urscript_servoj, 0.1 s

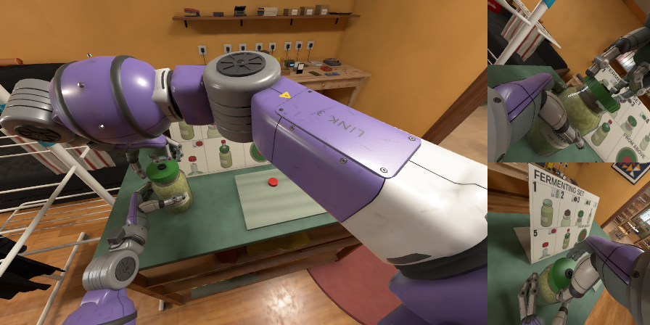R joints 122 -9 -97 65 -106 113 -43, 533 59 182, 1 0 -100, 38 -93 0, 76, tips 14 3 124, 25 92 125, 6 96 125, -10 40 63. L joints 21 12 -11 113 32 -22 65, 528 63 92, 49 -86 -14, -87 -49 1, 96, tips 14 11 123, 21 -103 125, 3 -104 126, -13 -104 122. Torso joints 426. Base. Head -23 44. Camera 164 -31 491, 66 -27 -70, -38 -92 0
servoj([2.1366, -0.1524, -1.7012, 1.1414, -1.8447, 1.9754, -0.7469]) # right
rq_move(54) # right
set_thumb([0.014, 0.003, 0.124]) # right
set_index([0.025, 0.092, 0.125]) # right
set_middle([0.006, 0.096, 0.125]) # right
set_ring([-0.010, 0.040, 0.063]) # right
servoj([0.3612, 0.2104, -0.1964, 1.9664, 0.5612, -0.3905, 1.1312]) # left
rq_move(0) # left
set_thumb([0.014, 0.011, 0.123]) # left
set_index([0.021, -0.103, 0.125]) # left
set_middle([0.003, -0.104, 0.126]) # left
set_ring([-0.013, -0.104, 0.122]) # left
set_torso([0.426])
set_base([0.000, 0.000, 0.0000])
set_head([-0.3948, 0.7752])

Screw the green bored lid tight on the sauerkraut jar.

servoj([2.1803, -0.0893, -1.6766, 1.2351, -1.8234, 2.0012, -0.7543]) # right
rq_move(79) # right
set_thumb([0.015, 0.011, 0.124]) # right
set_index([0.024, 0.089, 0.125]) # right
set_middle([0.006, 0.093, 0.125]) # right
set_ring([-0.010, 0.040, 0.066]) # right
servoj([0.3431, 0.2363, -0.1862, 1.9851, 0.5791, -0.3854, 1.1364]) # left
set_thumb([0.015, 0.007, 0.124]) # left
set_index([0.021, -0.104, 0.125]) # left
set_middle([0.004, -0.104, 0.126]) # left
set_base([0.000, 0.000, 0.0004])
set_head([-0.3933, 0.7725])
